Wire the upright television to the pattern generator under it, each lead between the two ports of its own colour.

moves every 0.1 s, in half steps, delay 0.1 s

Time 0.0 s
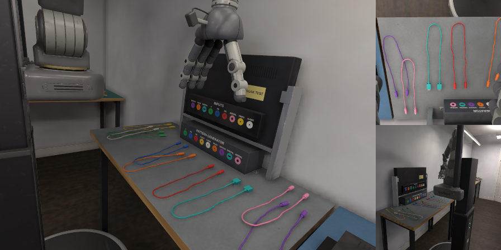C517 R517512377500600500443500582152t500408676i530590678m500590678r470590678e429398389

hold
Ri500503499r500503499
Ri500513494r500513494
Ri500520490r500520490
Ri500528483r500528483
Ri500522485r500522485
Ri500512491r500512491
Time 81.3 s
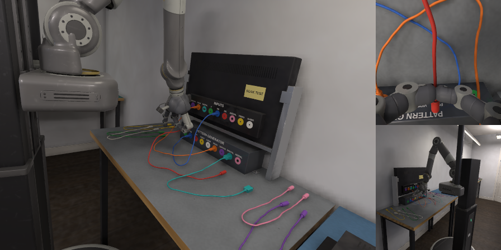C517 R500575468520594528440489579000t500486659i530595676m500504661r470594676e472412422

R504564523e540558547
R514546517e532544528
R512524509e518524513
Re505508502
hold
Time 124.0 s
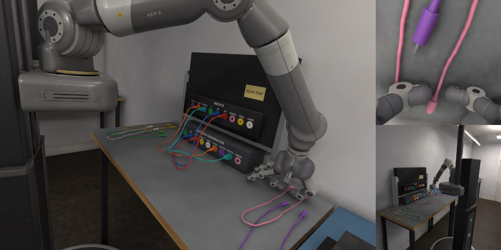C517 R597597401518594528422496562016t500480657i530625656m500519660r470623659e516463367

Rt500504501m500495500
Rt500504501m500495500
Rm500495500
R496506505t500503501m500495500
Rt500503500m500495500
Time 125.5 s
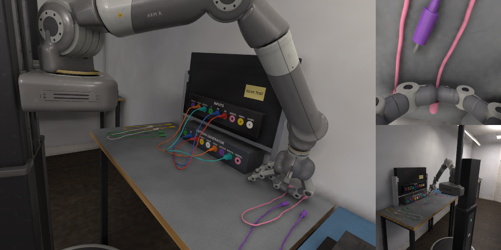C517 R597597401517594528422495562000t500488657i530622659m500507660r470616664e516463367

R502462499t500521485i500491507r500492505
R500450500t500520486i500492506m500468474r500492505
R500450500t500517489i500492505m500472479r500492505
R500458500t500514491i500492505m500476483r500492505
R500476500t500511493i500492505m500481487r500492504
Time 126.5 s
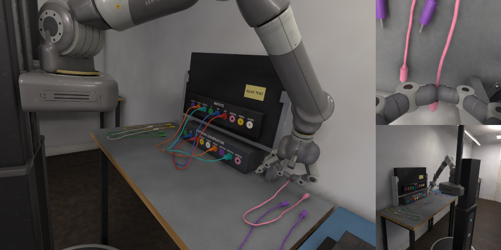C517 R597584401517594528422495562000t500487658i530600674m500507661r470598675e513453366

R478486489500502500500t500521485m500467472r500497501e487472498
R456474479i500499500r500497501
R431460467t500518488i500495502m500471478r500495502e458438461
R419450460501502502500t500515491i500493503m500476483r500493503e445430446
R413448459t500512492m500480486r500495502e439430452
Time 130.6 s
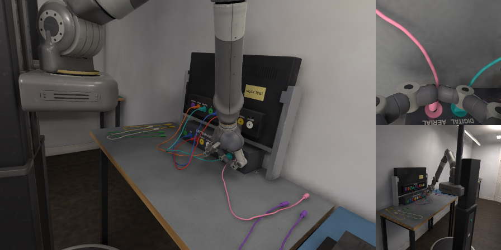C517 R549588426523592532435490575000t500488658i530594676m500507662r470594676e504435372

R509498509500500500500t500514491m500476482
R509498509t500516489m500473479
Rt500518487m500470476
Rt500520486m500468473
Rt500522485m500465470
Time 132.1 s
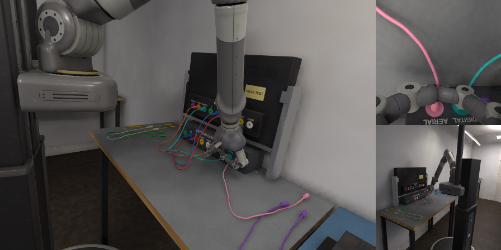C517 R551588427522592532436489576000t500489658i530594676m500506661r470594676e505436374

R494498497
R495498496
Rt500520486m500467473
Rt500522484m500465469
hold
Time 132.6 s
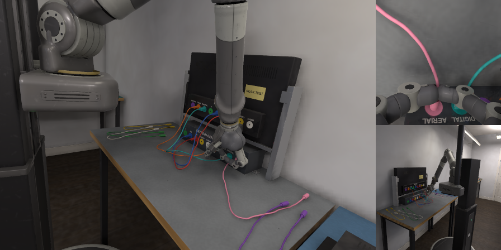C517 R550588427523592532435490575000t500489658i530594676m500506662r470594676e504435373

Rt500521484
Rt500515489i500508496m500474479r500508496
Rt500502496i500517491m500494492r500520489
Rt500493500i500527483m500508498r500519489
R496500497t500492500i500522485m500511498r500520487
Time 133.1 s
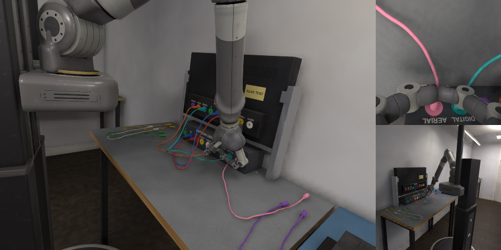C517 R550588427523592532435490575000t500487658i530606671m500508661r470607670e504435373

Rt500492500i500514489m500511499r500514489
Rt500496500m500506500
Rt500499500m500501501
R498500501r500503497
R499500503r500503497
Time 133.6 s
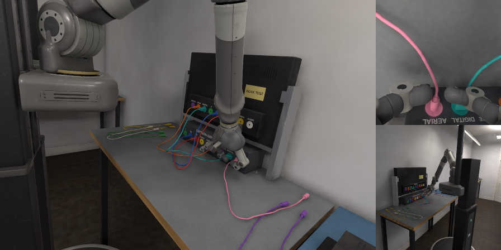C517 R550588426523592532435490575014t500480658i530624657m500518660r470620661e504435373

R500496500r500503497
R491482489r500503497
R478464478t500498500m500502500r500503497
R465446467499500498500r500503497
R458434461496500497500r500503497
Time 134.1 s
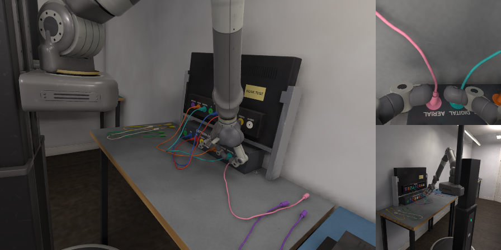C517 R545580422523592532435490575015t500480658i530624657m500518660r470617664e498428369

R466422471492500493500r500504496
R475412484484500488500
R483412494482500487500r500506495
R489418497482500487500
R494426494484500488500
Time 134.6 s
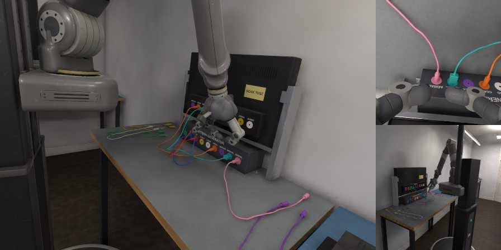C517 R539560417532592521435505576016t500479658i530624657m500519660r470616664e480410378

R501434493485500490500r500505496
R507438492486498492500r500505496
R511446491487498493500r500505496
R524474486492496498500r500504496
R537504484498494501500r500503497
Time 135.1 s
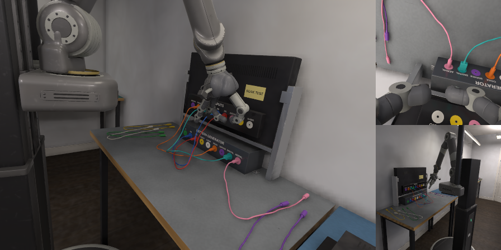C517 R541543414539591511434520572016t500479658i530625657m500519660r470623659e460399393

R544520480500494504500
R542520481501494506500
R545526478504494507500
R552538466505492509500
R558548456506488510500
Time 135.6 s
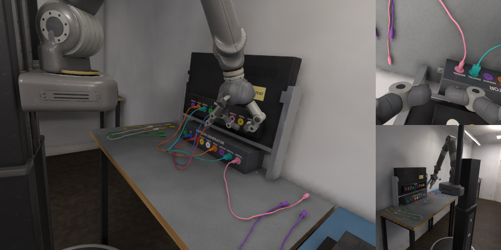C517 R552549409534593514429515569016t500479658i530625657m500519660r470625657e471404385

R560554446507486512500
R561556441507488512500
R563558440506488515500
R568558446506486515500
R577556457505488513500e563596445
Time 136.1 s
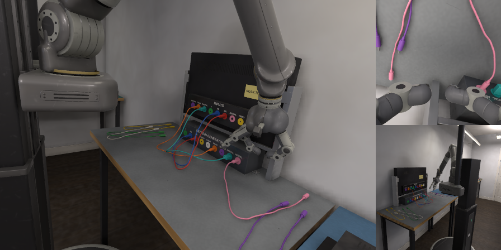C517 R571566393516596523419499558016t500479658i530625657m500519660r470625657e495427361

R583552472504490511500
R588546490505490509500e560604480
R591538504504492507500e555604497
R585532510501494506500e551598518
R581526514500494504500
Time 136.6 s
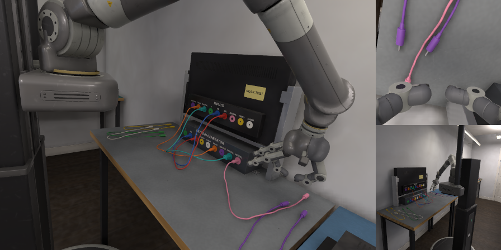C517 R592578389505596528415489551016t500479658i530625657m500519660r470625657e508451356

R571522513501496502500
R559518511501498502500
R535510506
hold
R502498499
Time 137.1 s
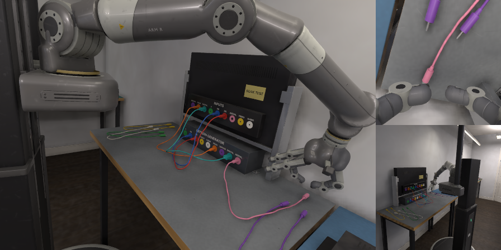C517 R607583392500596529414486548016t500479658i530625657m500519660r470625657e518473365

hold
hold
R501500502
hold
R499500503
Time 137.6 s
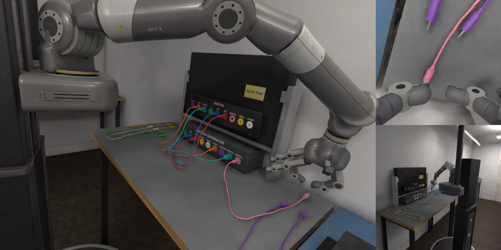C517 R607583392501596529414486548016t500479658i530625657m500519660r470625657e518473364

R499500503
hold
hold
R494526494
R490554490500498500500
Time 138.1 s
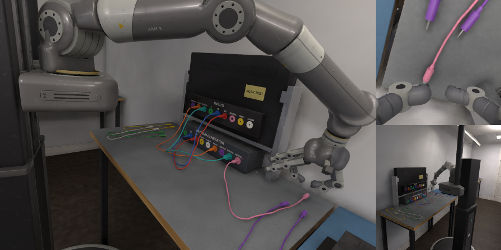C517 R607583393501596529414486548016t500479658i530625657m500519660r470625657e518472365

R491560491
R495548496
R496534497
R499522498
R502510499
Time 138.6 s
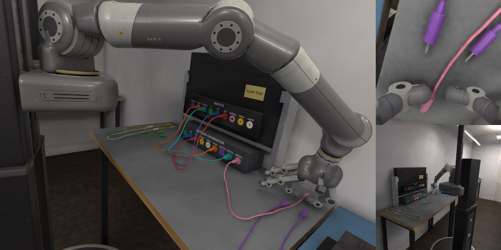C517 R605597391501596529413486548016t500479658i530625657m500519660r470625657e519482364

hold
hold
Rt500504501m500494500
hold
Rt500504501
Rt500504500m500494499
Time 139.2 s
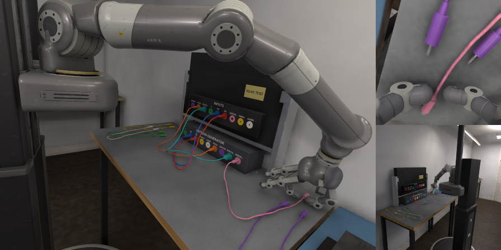C517 R605597391501596529413487548010t500481658i530625657m500515661r470625657e519482364

Rt500504500m500494500
Rt500504500m500495500
Rt500504500m500495500
Rt500504500m500495500
Rt500504500m500495500
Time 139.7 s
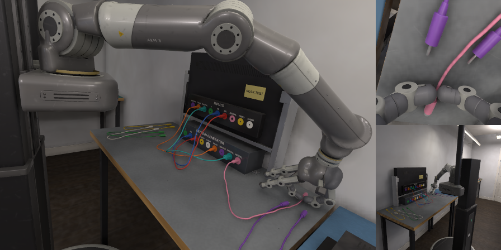C517 R605597391501596529413486548000t500486658i530625657m500508661r470625657e519482364

Rt500505499
Rt500501499m500497498
Rt500509494i500496503m500484490r500496503
Rt500517488i500493506m500473479r500493506
Rt500523483i500493506m500466470r500492506
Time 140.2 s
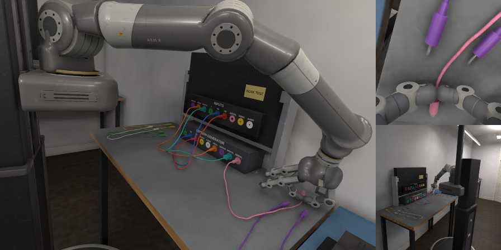C517 R605597391501596529413486548000t500487659i530622659m500506661r470622659e519482364

R498496501i500492506r500492506
R498484501i500492506r500492506
R500468500t500521485i500492506m500468473r500492505
R500452500t500518488i500492505m500471478r500492505
R502448499t500515490i500492505m500476482r500492505
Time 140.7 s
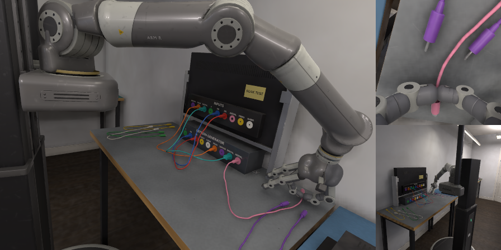C517 R605594391501596529413486548000t500488658i530612667m500506661r470611667e518479363

R500452500t500512493i500492505m500480487r500492505
R500466500t500511493i500492505m500481487r500492505
Ri500492504r500491504
Ri500496502r500492504
Ri500498501
